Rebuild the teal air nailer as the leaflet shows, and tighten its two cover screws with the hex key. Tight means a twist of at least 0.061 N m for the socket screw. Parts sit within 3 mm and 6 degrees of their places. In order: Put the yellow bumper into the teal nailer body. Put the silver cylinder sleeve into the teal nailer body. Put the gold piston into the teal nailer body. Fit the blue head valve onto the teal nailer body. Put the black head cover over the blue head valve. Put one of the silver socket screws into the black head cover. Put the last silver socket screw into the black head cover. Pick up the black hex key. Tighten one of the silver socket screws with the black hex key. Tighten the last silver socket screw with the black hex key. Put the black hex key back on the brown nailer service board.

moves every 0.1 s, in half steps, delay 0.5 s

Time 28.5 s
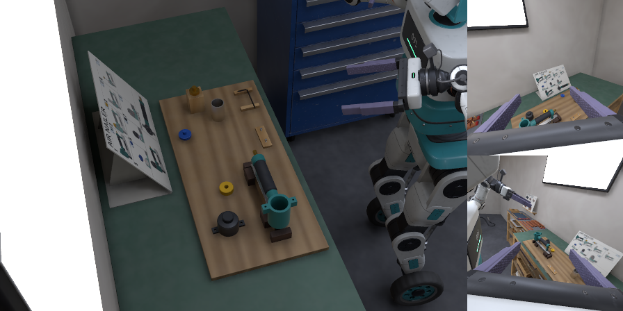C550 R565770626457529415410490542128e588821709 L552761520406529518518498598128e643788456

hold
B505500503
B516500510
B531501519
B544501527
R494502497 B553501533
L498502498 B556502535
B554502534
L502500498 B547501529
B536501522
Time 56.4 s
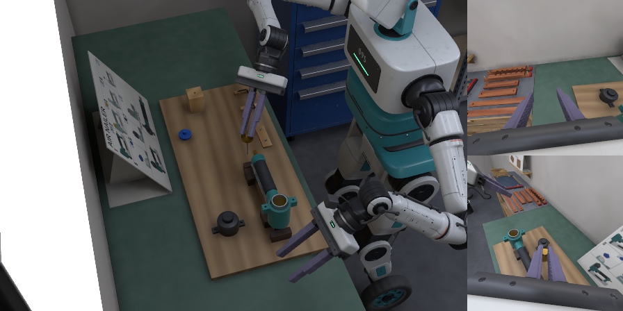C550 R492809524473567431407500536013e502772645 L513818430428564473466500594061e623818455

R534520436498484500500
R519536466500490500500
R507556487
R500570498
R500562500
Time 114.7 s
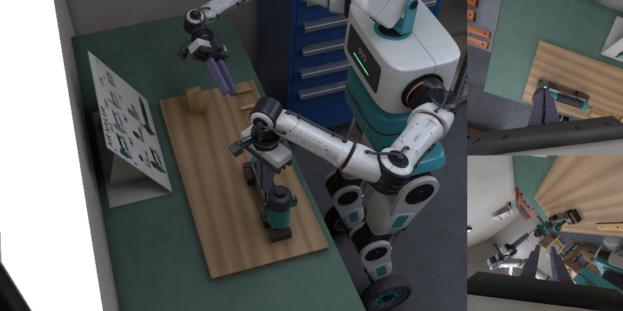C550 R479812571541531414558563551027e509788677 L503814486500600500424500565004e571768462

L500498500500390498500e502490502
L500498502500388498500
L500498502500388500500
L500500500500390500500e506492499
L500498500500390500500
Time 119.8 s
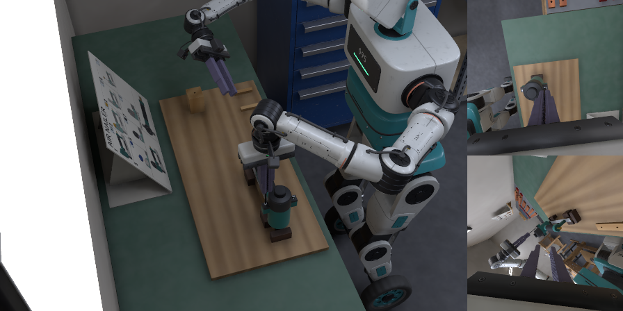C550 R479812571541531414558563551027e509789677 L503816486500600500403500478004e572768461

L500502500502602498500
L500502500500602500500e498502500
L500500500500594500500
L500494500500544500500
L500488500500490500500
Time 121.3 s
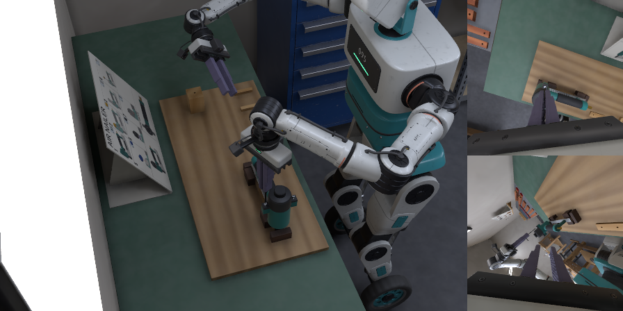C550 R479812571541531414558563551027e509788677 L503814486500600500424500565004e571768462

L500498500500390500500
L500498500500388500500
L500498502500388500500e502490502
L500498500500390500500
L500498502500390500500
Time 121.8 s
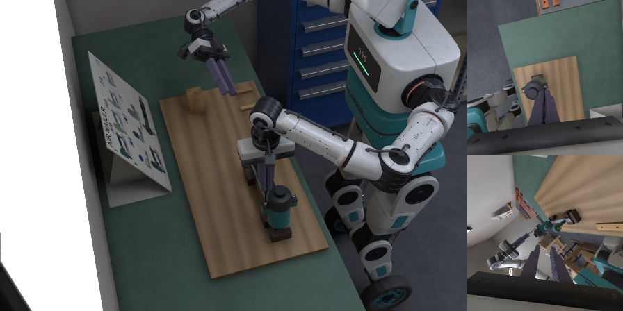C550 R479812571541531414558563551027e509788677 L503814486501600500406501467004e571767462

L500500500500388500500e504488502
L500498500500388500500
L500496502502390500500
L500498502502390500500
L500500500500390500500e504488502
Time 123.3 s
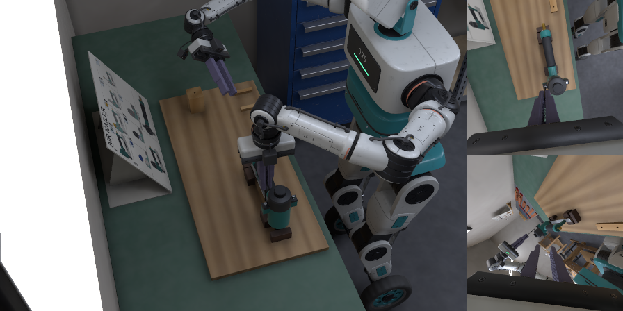C550 R479812571541531414558563551027e509788677 L503813486500600500594500533004e573760463

L500510500500494502500
L498518500500488502500
L500518500500492500500
L500514500500506500500
L500508500500546500500e500500500
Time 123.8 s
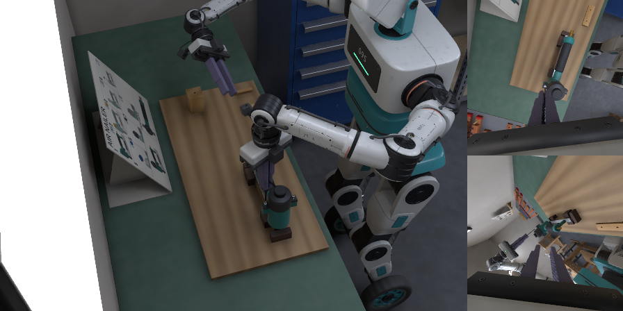C550 R479812571541531414558563551027e509788677 L503812486500600500574500567004e573759463

L500504500500586500500
L500500500500604500500
L500500502500610500500
L500500500500612500500e498508498
L500502500500610500500
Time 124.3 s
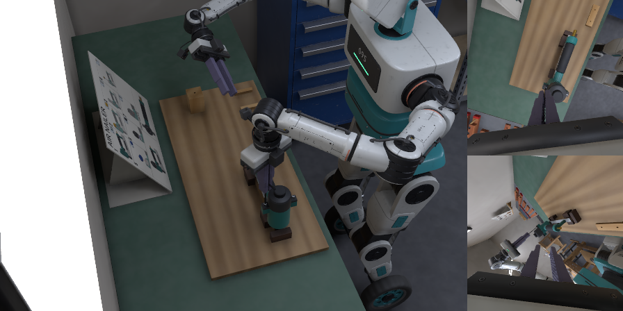C550 R479812571541531414558563551027e509788677 L503816486499600500575501566004e574760462

L500502500500610500500
L500502500500610500500e500506498
L500502500502610500500
L500502500502612500500
L500502500500612500500
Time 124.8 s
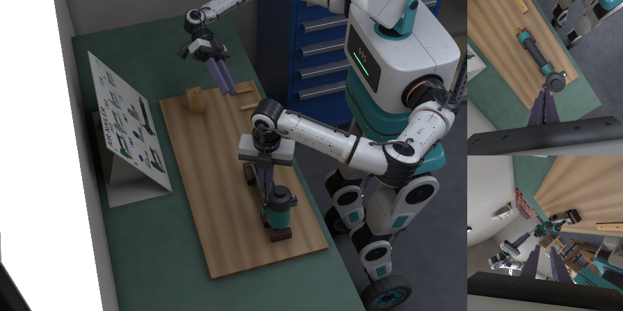C550 R479812571541531414558563551027e509789677 L503816486500600500596500472004e573762462

L500502500500610500500e498504500
L500502500500610500500
L500502500500612500500
L500502500500612500500
L500502500500610500500e498502500
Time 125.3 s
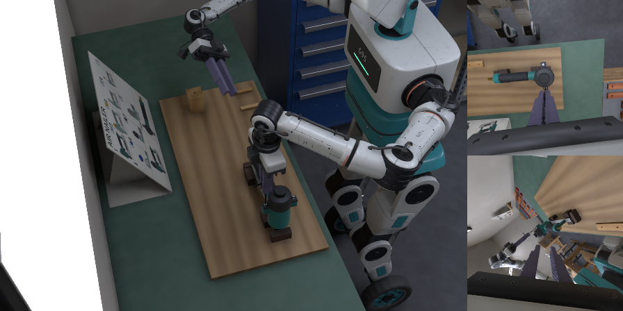C550 R479812571541531414558563551027e509788677 L504816486500600501525501403004e573765461

L500502500500610500500
L500502500500610500500
L498502500502610500500
L498502500502612498500e496502502
L500502502500612500500
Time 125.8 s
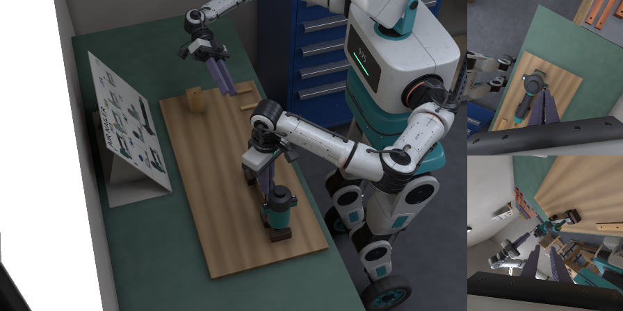C550 R479812571541531414558563551027e509789677 L504816486500600500429500430004e572767461

L500502502500610500500
L500502500500610500500
L500502500502610500500e502502498
L500502500502610500500
L500500500500602500500
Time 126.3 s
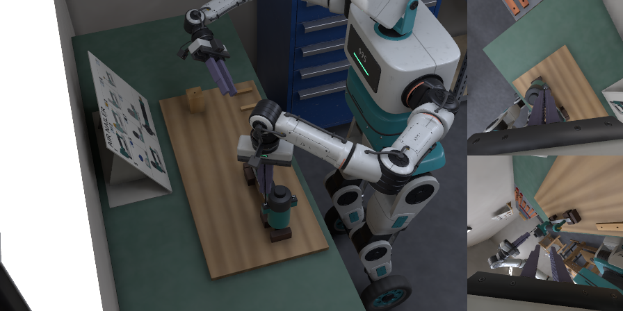C550 R479812571541531414558563551027e509789677 L503816486501600500404501527004e571768462

L500494500500550500500
L500488500500492500500
L498486500500460500500
L500492500500444500500
L500498500500422500500e502490502
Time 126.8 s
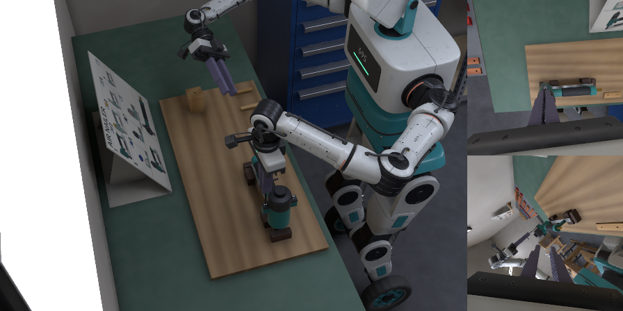C550 R479812571541531414558564551027e509788677 L503816486500600500474500596004e571769461

L500500498500400500500
L500498500500392500500
L502498500500390498500e500492502
L502500500500390498500
L500498500500390500500
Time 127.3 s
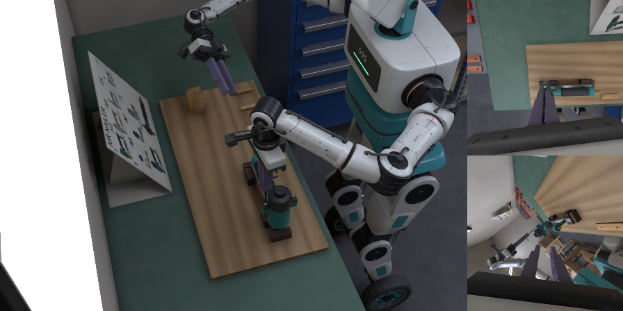C550 R479812571541531414558563551027e509788677 L503814486500600500455500589004e570769462

L502498500500388500500e504490500
L502498500500388500500
L500498502500390500500
L500500502500390500500e500492502
L500498500500388500500
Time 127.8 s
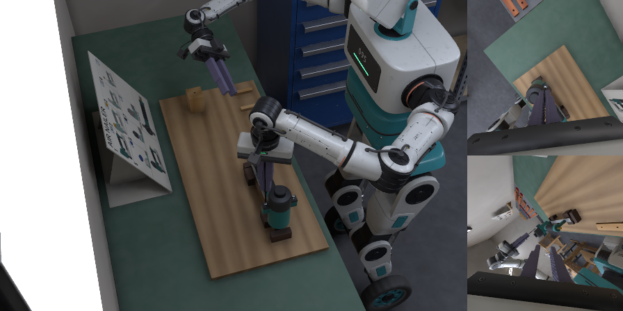C550 R479812571541531414558563551027e509789677 L503814486501600500400501508004e571767462

L500496502500388500500
L502498502500390500500e502488502
L500500500500390500500
L500498500502390500500
L500498500502388500500e504488502
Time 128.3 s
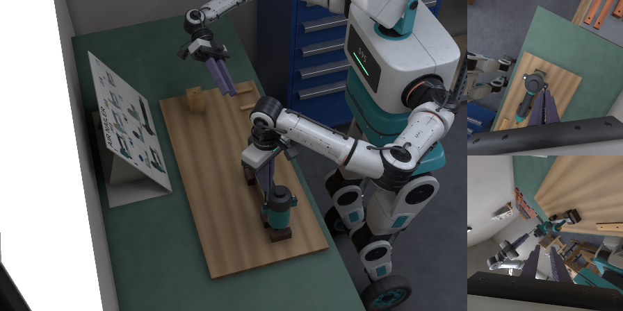C550 R479812571541531414558563551027e509789677 L503814486500600500443500418004e572765462

L498498500500388500500
L498498502500390500500
L500498502500390500500
L500498500500388500500e504488502
L498498500500388500500
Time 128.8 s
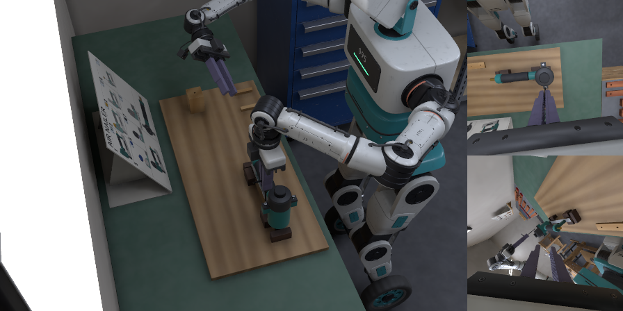C550 R479812571541531414558563551027e509789677 L504813486500600501543501410004e573763462

L498498500500390500500
L500500500500390500500e504488504
L500500498500396500500
L500498500500436502500
L500498500500478500500
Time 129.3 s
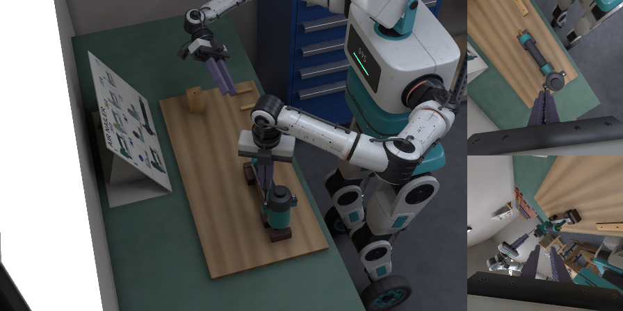C550 R479812571541531414558563551027e509788677 L503813487500600500600500492004e573760463

L500500500500496500500
hold
L500500500
L500500500
L500510500500496500500
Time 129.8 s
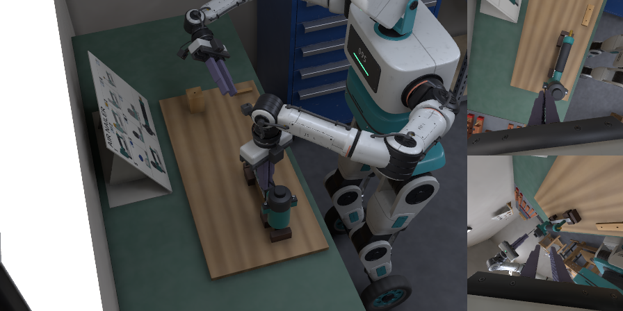C550 R479812571541531414558563551027e509789677 L503813487499600500575501567004e574758463

L500520498500492498500
L500520498500494498500
L500514500500504500500
L500506502500544502500
L500502500500586500500e502508496
L500500500500606500500
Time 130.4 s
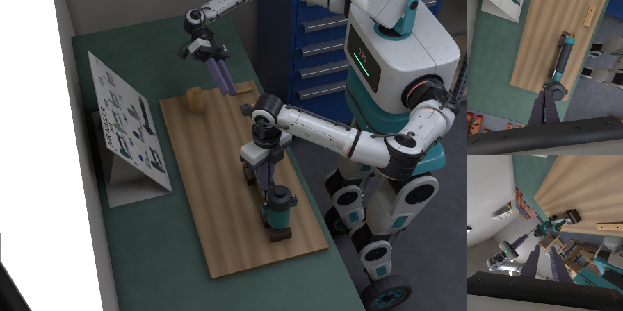C550 R479812571541531414558563551027e509789677 L503813487499600500573501568004e574758463

L500500500500610500500
L500500500500610500500e500506498
L502500500500610500500
L500500500500610500500
L500500500500610500500e500508498
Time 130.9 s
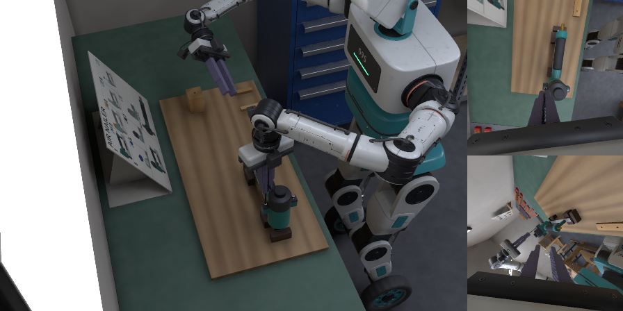C550 R479812571541531414558563551027e509788677 L503816486500600500590500543004e574760463

L500500500500610500500
L500500500500610500500
L500500500500610500500e500508498
L500500500500612500500
L500500500500612500500
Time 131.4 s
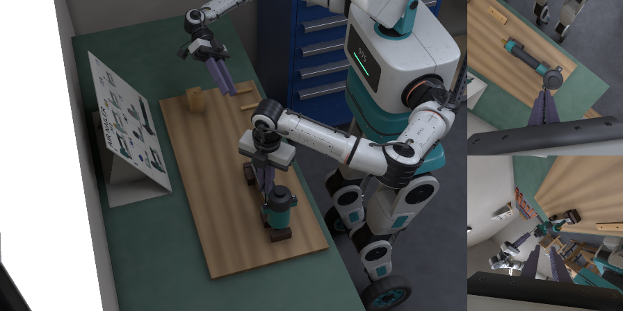C550 R479812571541531414558563551027e509788677 L503816486500600500583500444004e573763462

L500500500500610500500e496504500
L500500500502610500500
L500500500502610500500
L500500500500610500500e498504500
L498500500500612500500
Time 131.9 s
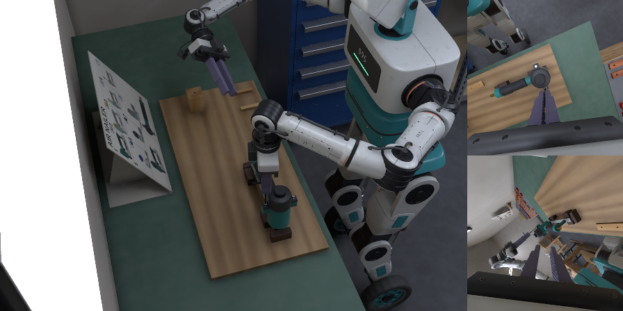C550 R479812571541531414558563551027e509789677 L504817486500600500493500400004e573765461

L500500500500612500500
L500500500500610500500e498504500
L500500500500610500500
L500500500500610500500
L498502500500610500500e498504500
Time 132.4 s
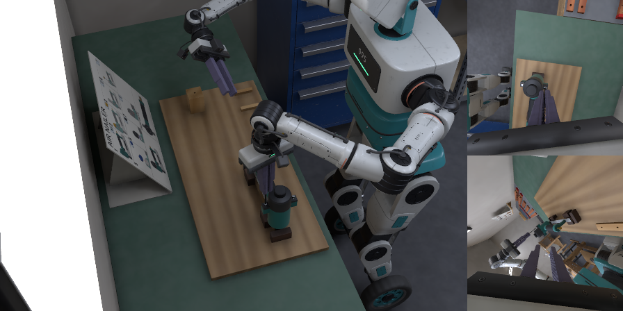C550 R479812571541531414558563551027e509789677 L503817486500600500411500455004e572767461

L500502500502610500500
L500502500500610500500
L500500502500600500500
L500494500500550498500e500494502
L500488500500494500500
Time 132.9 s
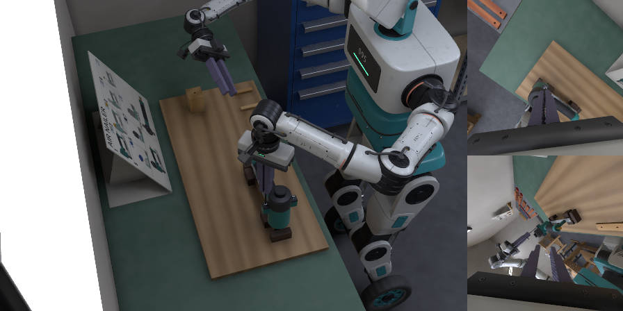C550 R479812571541531414558563551027e509789677 L503817486500600499416500555004e571769461

L500488500500460500500
L502494500500444500500
L500498500500422500500
L500498498500402500500e500490502
L500498500500392500500
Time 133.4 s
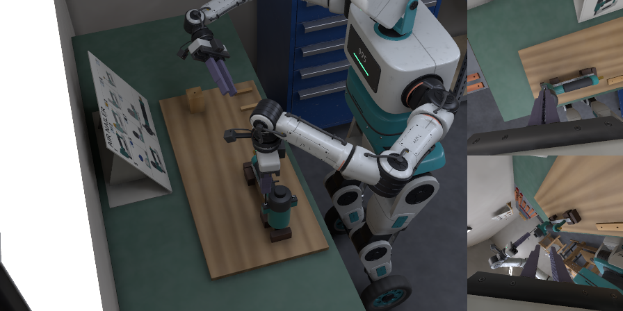C550 R479812571541531414558563551027e509789677 L503817486501600500486500599004e571770461

L500498500500390500500
L502498500500390500500
L502498500500388500500e504490500
L500498500500388500500
L500498500500390500500
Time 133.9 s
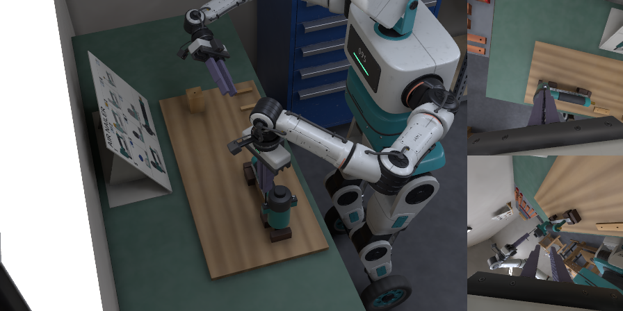C550 R479812571541531414558563551027e509789677 L503815486500600500431500572004e571768462

L500500500500390498500e504492502
L500498500500390498500
L500498502500388500500
L502498502500388500500e506490499
L502498500500390500500
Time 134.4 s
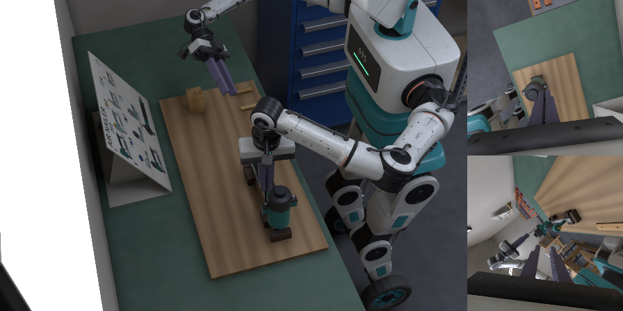C550 R479812571541531414558564551027e509788677 L503814486500600500403500477004e572766462

L500498500500390500500
L498500502500388500500e504490502
L498498502500388500500
L500498502500390500500
L500498500500390502500e504490502
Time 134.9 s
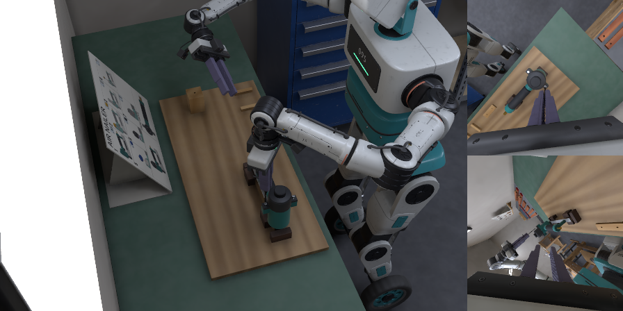C550 R479812571541531414558563551027e509788677 L504814486500600500472500404004e572764462

L500498500500390502500
L500498500502388500500
L498498500502388500500e500486504
L498498500500390500500
L500498500500390500500
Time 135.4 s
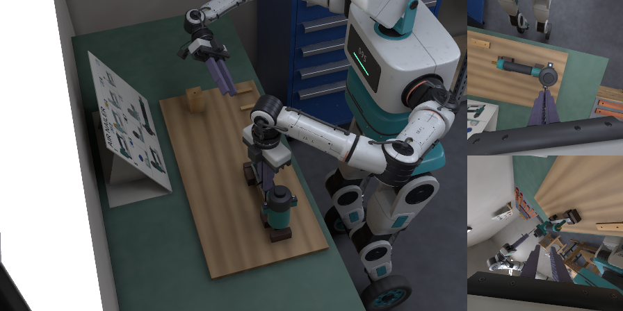C550 R479812571541531414558563551027e509788677 L503813487500600500569500427004e573762462

L500498500500396500500
L498500498500436500500
L500500500500478500500
L500500500
hold
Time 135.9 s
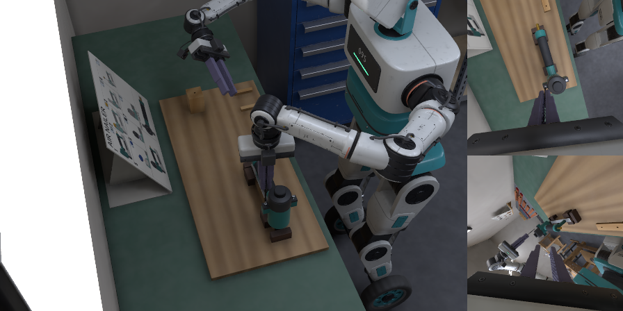C550 R479812571541531414558564551027e509788677 L503813486500600500597500523004e574759463

L500502500500498500500
L500512500500494500500e502496500
L502520500498492500500
L500518500
L500512500500506500500
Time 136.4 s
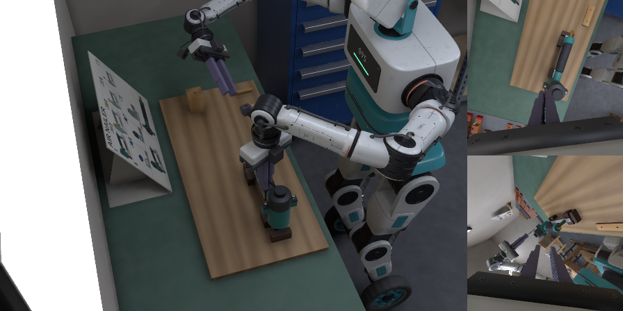C550 R479812571541531414558563551027e509788677 L503813486500600500574500567004e574758463

L500506500502544500500
L500502500500586500500
L500500500500606500500
L500500500500610500500e500506498
L500500500500610500500
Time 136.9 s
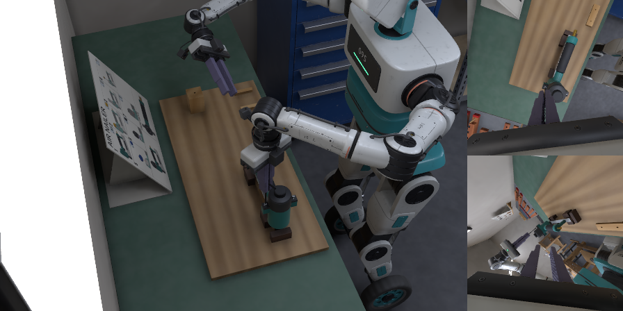C550 R479812571541531414558563551027e509788677 L503816486500600499572501570004e574758463

L502500500500610500500
L500502500500610500500e500508498
L500502500500610500500
L500502500500610500500
L500502500500610500500
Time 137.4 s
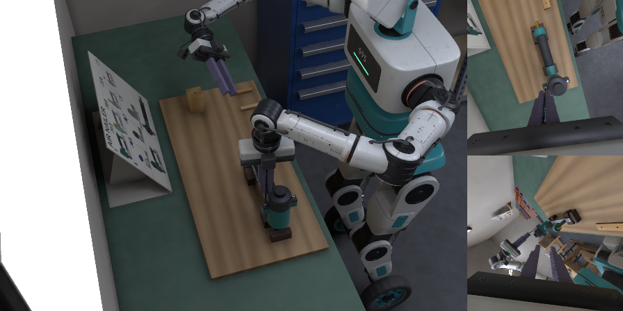C550 R479812571541531414558563551027e509788677 L503817486500600500600500503004e574761462

L500502500500610500500e498506498
L500502500500610500500
L500502500500612500500
L500502500500612500500e498506500
L500502500502610500500
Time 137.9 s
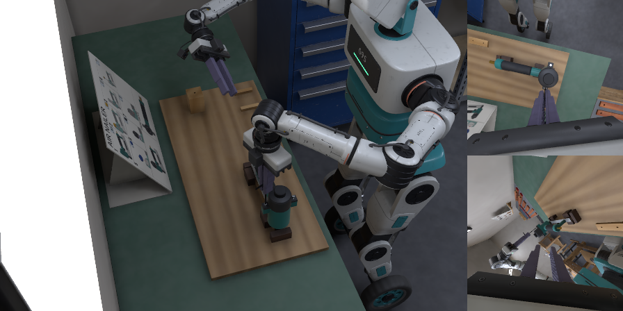C550 R479812571541531414558563551027e509789677 L504817486499600500553500415004e573764462

L500502500500610500500
L498502500500610500500e496504500
L498502500500610500500
L498502500500610500500
L500502500500610500500
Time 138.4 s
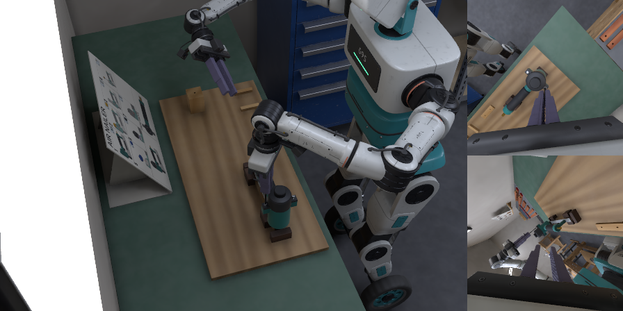C550 R479812571541531414558563551027e509789677 L504817486500600500453500412004e573766461

L500502500502610500500e498502500
L500502500502612500500
L500502500500612500500
L500502502500610500500
L500502500500610500500e498502500
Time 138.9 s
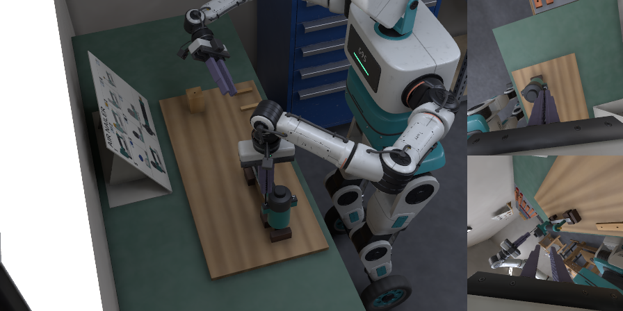C550 R479812571541531414558564551027e509788677 L503817486500600500400500495004e572768461

L500500500500600500500
L500494500500548500500
L500488500500492500500
L500486500500460500500
L502490500500446500500
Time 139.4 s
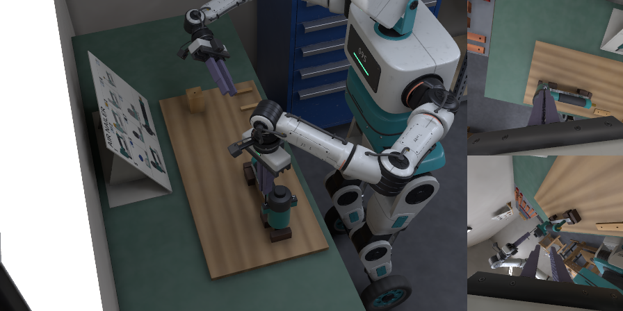C550 R479812571541531414558563551027e509789677 L503817486500600500446500584004e571770461

L500496500500426500500e502490502
L500498498500410500500
L500496500500404500500
L502496500500402500500
L502496500500400498500e502488502
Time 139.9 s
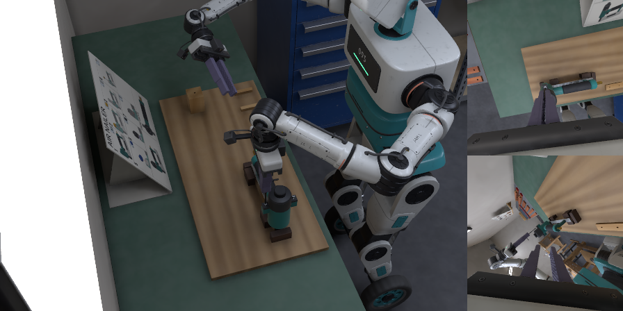C550 R479812571541531414558563551027e509788677 L503815486500600500472500596004e571769461

L500498500500400498500
L500496500500400500500
L500498500500400500500
L500496500500400500500e502488502
L500496500500408500500
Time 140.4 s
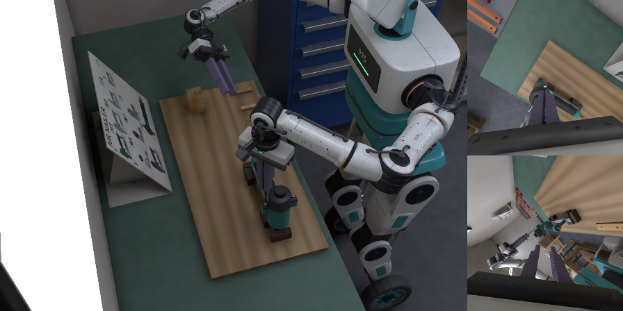C550 R479812571541531414558563551027e509789677 L503814486500600500411500545004e571768462

L500498500500442500500
L502500500
hold
L500500500500500500500
hold
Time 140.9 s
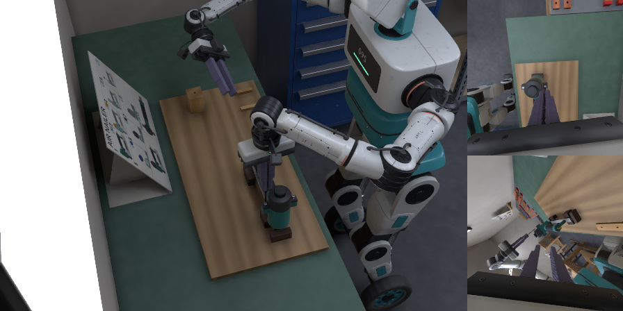C550 R479812571541531414558563551027e509788677 L503813486500600500411501454004e572765462

L500502500500498500500
L500512500500494500500
L500520500498490500500
L500520500500492500500
L500512500500504500500
L500506500500546500500
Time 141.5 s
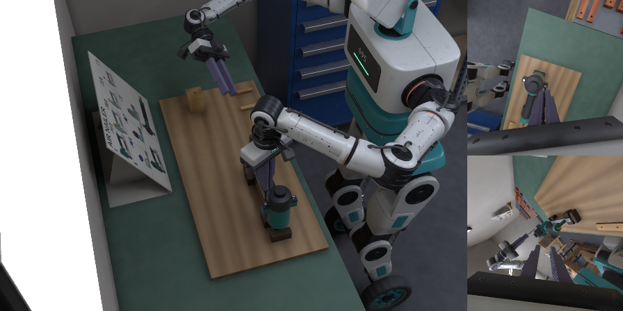C550 R479812571541531414558563551027e509788677 L504813486500600501426500433004e572764462

L498502500500586500500e500502500
L498502500500602500500
L498502500500604500500
L498502500500604500500
L500502500500600500500e498502500
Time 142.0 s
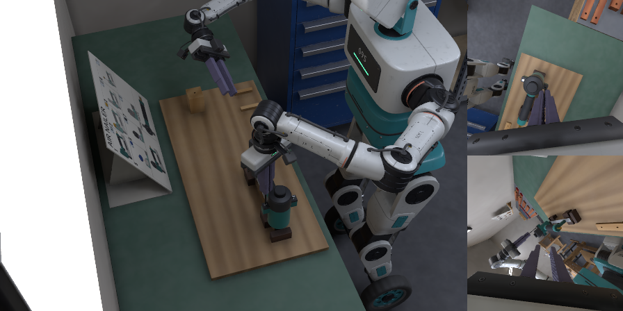C550 R479812571541531414558563551027e509788677 L504817486500600500428500430004e572766461

L500502500500584500500
L500502500500566500500
L500502500500556500500
L500502500500554500500
L498502500500556500500
